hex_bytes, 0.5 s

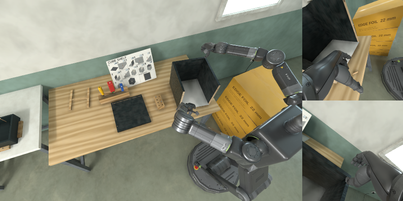R 417 920 989, -4 98 20, -26 -20 94, 47, tips 15 16 125, 21 78 125, 4 78 125, -12 78 121, -28 80 109. L 318 1188 581, 22 96 -14, -54 0 -84, 72, tips 15 12 123, 15 -106 124, 6 -43 74, -10 -41 66, -21 -39 59. Base. Camera 2033, -1 86 51, 100 2 0

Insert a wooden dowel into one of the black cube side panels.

7FB7E68828008008008218008008008008008008008008008008008008008008006A973A89680A7EA7E98BF8047177C88029147A8800800800800800800800800800800800800
